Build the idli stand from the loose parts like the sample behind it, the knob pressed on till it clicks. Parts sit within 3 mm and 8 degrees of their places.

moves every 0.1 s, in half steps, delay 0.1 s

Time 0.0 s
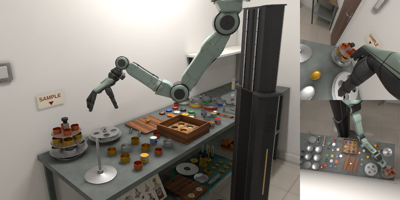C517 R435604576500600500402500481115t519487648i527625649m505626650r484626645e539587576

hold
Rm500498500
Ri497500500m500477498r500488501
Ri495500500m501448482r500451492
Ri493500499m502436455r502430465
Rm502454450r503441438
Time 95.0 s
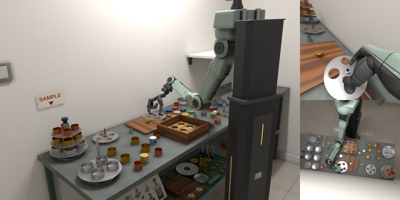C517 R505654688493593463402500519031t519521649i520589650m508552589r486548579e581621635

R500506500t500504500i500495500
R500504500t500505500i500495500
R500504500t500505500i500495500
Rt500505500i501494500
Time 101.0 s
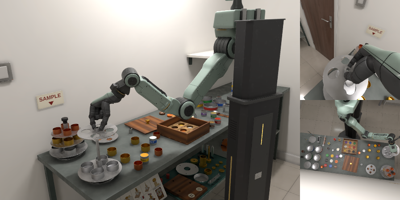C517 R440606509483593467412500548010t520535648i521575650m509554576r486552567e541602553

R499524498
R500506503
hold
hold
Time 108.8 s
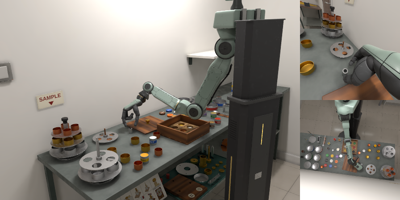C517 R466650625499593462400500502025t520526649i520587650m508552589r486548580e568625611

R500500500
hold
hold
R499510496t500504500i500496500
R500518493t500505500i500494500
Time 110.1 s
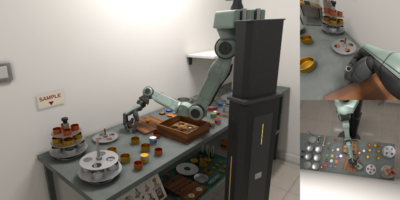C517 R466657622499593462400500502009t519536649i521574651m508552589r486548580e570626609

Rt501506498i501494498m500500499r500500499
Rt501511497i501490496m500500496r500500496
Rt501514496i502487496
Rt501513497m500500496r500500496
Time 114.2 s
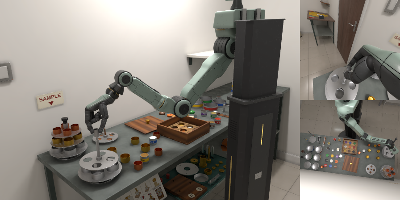C517 R439608507499593463400500502007t520537648i521572650m508554576r486551568e537603561

R500512500
R500516500
R501516502
R501514502
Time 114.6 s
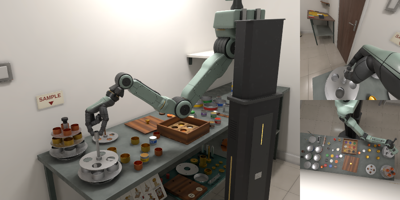C517 R439611507499593463400500502007t520537648i521572650m508554576r486551568e538604561

R500512500
R500508500
hold
hold
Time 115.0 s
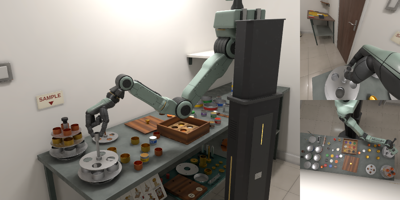C517 R439613507498593463400499502007t520536648i521571650m508554576r486551568e539605562

R503498500501500504500
R507492500500500510500
R509494498500500513500
R507500500500500510500
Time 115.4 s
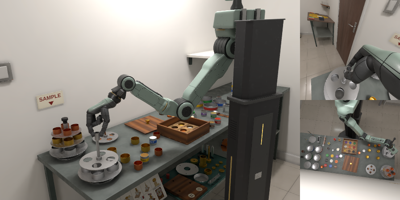C517 R440612507494593463400494502007t520536648i521571650m508554576r486551568e541606562

R503504500499500506500
R497504500
R494504499
R493502500500500497500
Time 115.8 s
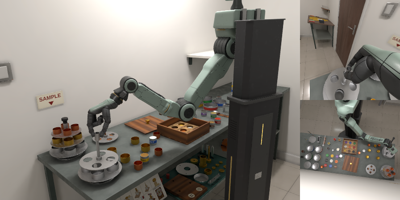C517 R440612507490592463400490502007t520537648i521572650m508554576r486551568e543608562

R494502502501500492500
R496500501501500489500
R497500500500500490500
R500502500500500493500
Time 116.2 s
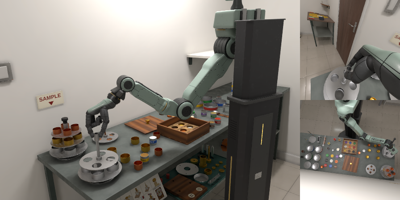C517 R439613507496593463400497502007t520537648i521572650m508554576r486551568e540606562

R501502502499500496500
hold
hold
hold
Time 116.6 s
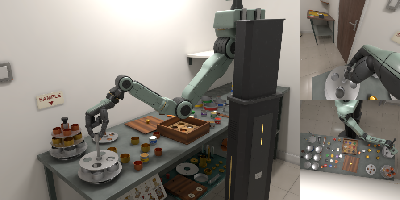C517 R439613507499593463400499502007t520537648i521572650m508554576r486551568e539605562

R502520499
R502542499
R500558500
R501562502
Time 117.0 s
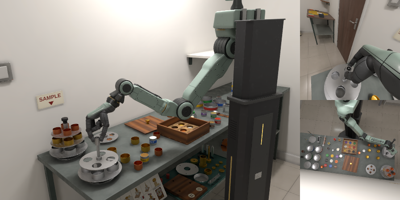C517 R439619507499593463400500502007t520537648i521572650m508554576r486551568e540606562

R501558502
R502546499
R502534499
R500520500
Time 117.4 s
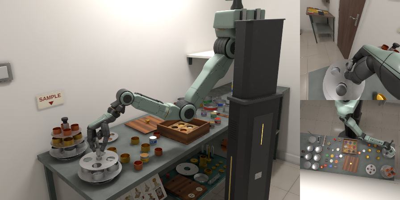C517 R439631507499593463400500502007t520537648i521572650m508554576r486551568e544610564

R501510502
hold
hold
Rt500509498i501491498
R500498500498500501500t500503499i500497499
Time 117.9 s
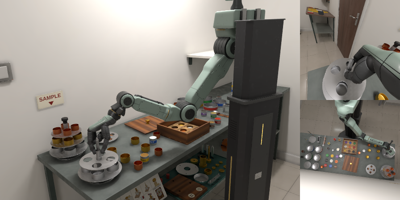C517 R439633507499593463400499502007t520537648i521572650m508554576r486551568e545611564

Rt500499500i500500499
Ri500501500
R500496500t500499500
R502494503i500501500
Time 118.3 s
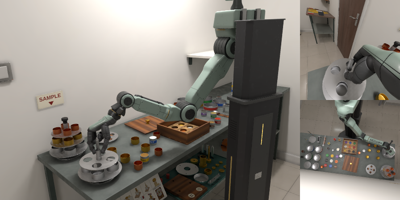C517 R439633507498592462400499502009t520535648i521574650m508554576r486551568e545611564

R502486516t501497500i500502500
R503478533t500493500i499508500m500498503r500499503
R503474553504494499500t500490500i498512500m500499505r500498507
R505482569509486498500t500489501i499513500m500499509r500497508
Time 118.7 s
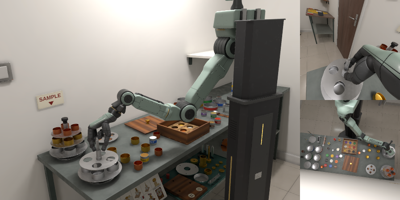C517 R439630511498592462400499502014t520532648i521577650m508553576r486551568e545611566

R506500574513480500500t500489501i499512500m500500508r500498508
R507520572516474501500t500489500i500511500m500500507
R507530565518472501500t500489500i500511500m500500505r500500503
R508532560518472501500i500507500
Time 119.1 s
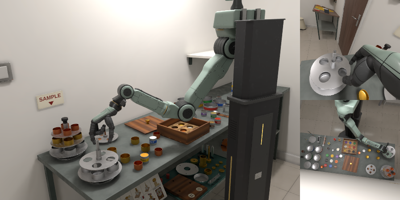C517 R441630527503596471401499488035t520519649i519593650m508552586r486548578e544613573

R508532557517472502500t500497500r500500501
R508534557516472505500
R507536558518472507500
R508536557518474507500
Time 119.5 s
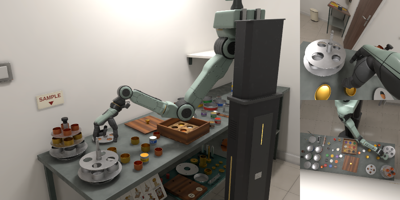C517 R443638540505599485406499466045t520512649i519600650m508552589r486548579e545614579

R508542557515476506500
R509546554514476505500
R506540538511482504500
R503532520505490504500
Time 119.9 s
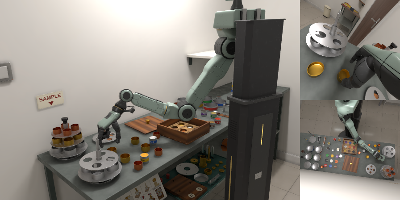C517 R444647553502600497414500449045t520512649i519600650m508552589r486548580e548617584

R502518509504496502500
hold
R500498500500500500500
hold
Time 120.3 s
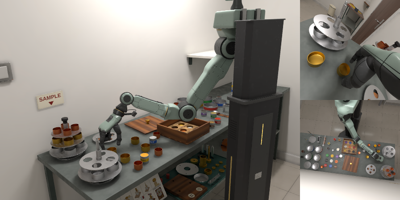C517 R445651556500600501417500444045t520512649i519600650m508552589r486548580e549618585

hold
R504510495t500504500i500497500
R506520491t500506500i500496500
R507522490i500496500
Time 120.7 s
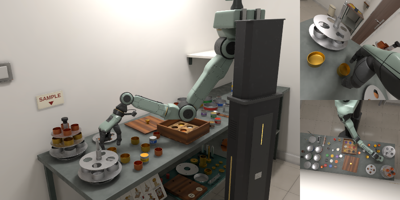C517 R445652556500600500417500444044t520513649i519599650m508552589r486548580e549618585

R506518491t500504500i500495500
R504516495t500504500i500495500
R500510497t500504500i500495500
R502506499t500504500i500494500
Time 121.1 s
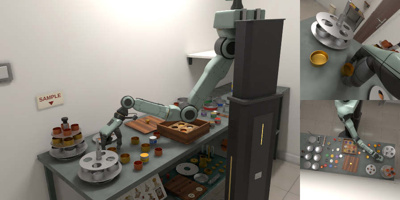C517 R446656554500600500417500445035t520519649i519593650m508552589r486548580e551619584

Rt500504500i500494500
Rt500504500i500494500
Rt500499500i500498500
Rt500504499i500495499r500500499
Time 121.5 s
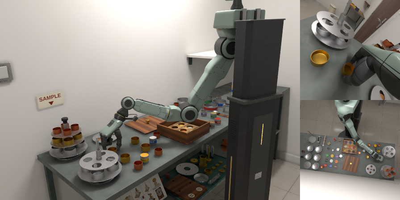C517 R446657554500600500417500444028t519523649i519587650m508552589r486548580e551619584

Rt501508498i501492498m500500497r500500497
R500498500t501511498i501490498m500500496r500500496
R500484500
R500468497t500511499i501490499m500500496r500500497
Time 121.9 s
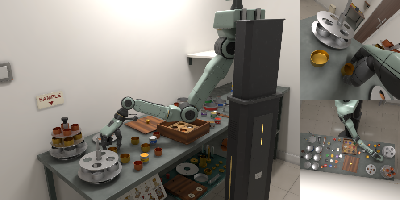C517 R446657554500600500417500444027t520523648i519586650m508552586r486548576e551619584

R504452489m500500496r500500497
R512442476i501490498m500500496r500500497
R524438452i502489498m500500496r500501497
R535440433m500500496r500501497
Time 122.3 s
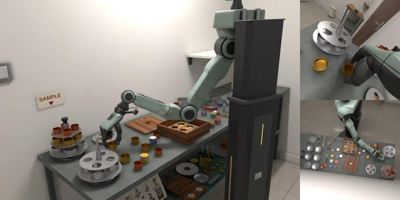C517 R448646550500600500417500445026t519524649i519586650m508552581r487548573e550618583

R538446421
R540450417t501510498m500501497r500501497
R538452415
R534452413
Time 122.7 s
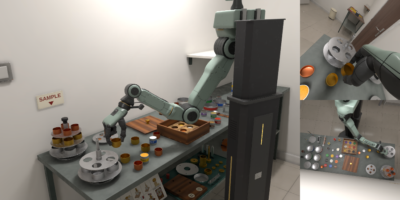C517 R456634533500600500417500445027t519524649i520586650m508553577r486550569e551618576

R525452411i501490498m500501499r500502499
R512450410
R490446414
R468446421
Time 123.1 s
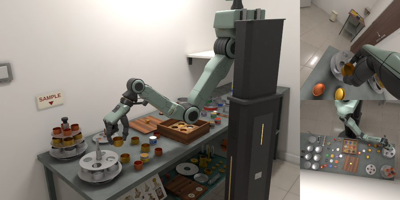C517 R460623513500600500417500445027t519523648i520586650m508554576r486552568e549614565

R443452433
R428466442
R426502453
R434542460
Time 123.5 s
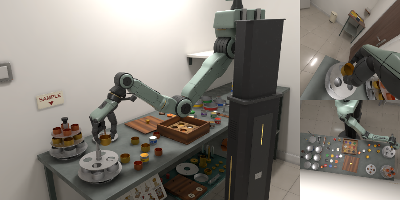C517 R448614498501600501417501445027t519523648i520586650m508554576r486552568e537600555

R455574474
R479584489
R493572498
R498552501
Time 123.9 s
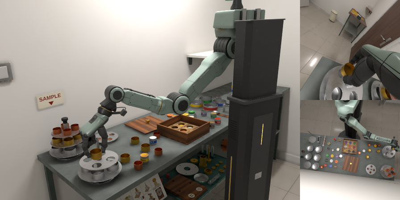C517 R439630493501600501417502444027t519523648i520586650m508554576r486552568e534595552

R500528503
hold
hold
hold
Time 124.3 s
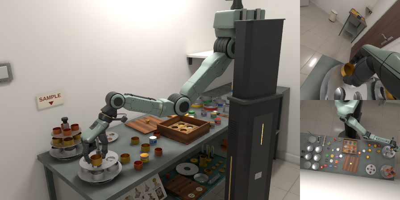C517 R439634493500600500417500444027t519523648i520586650m508554576r486552568e535597553

hold
R500504500
R500508500
R500512500
R500514500
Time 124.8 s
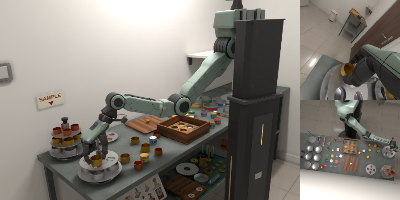C517 R439636493500600500417500444027t519523648i520586650m508554576r486552568e535597553

R501512502
R501508502
R500504500
R502502499
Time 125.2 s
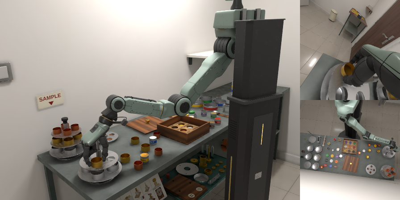C517 R439638493500600500417500444027t519523648i520586650m508554576r486552568e536598554

Rt502511499
hold
hold
Rt500505499i500495499
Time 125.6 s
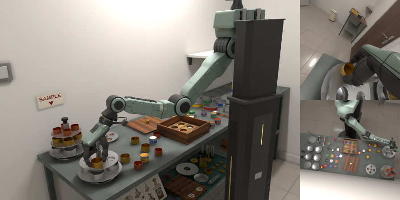C517 R439638493500600500417500444027t520524649i520586650m508554576r486552568e536598553

Rt499500500i500499500
R500498500t499499500i500501500
hold
R500496500t500499500i500501500
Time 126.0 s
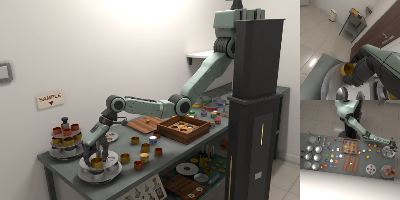C517 R439638493500600500417500444030t519522649i519587650m508554576r486552568e536598553

R501492502i500501500
R501474502t500495500i500505500m500500501r500500501
R502456503500498500500t500492500i500509500m500499506r500498505
R509436511501492502500t500490500i500511500m500499507r500497508
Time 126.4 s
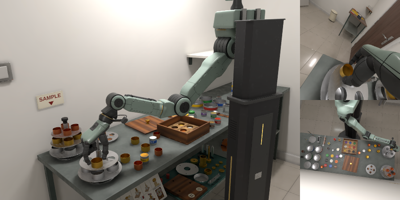C517 R439634493500600500417500444034t519519649i519591650m508554576r486552568e536598553

R522428526504484502500t500494500m500500507r500497508
R544442547505476504500m500500507r500499506
R560468565505472504500m500499506r500500504
R566494576505470504500m500499505
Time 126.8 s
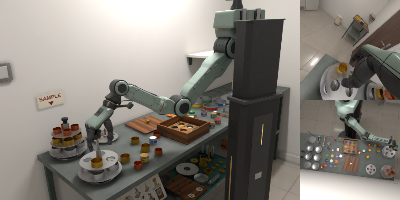C517 R446621501497600502425499433046t519512649i519600650m508553586r486548578e536600556

R567510577508468504500
R568520576508468504500r500500501
R566526576506466505500
R562534578506466505500
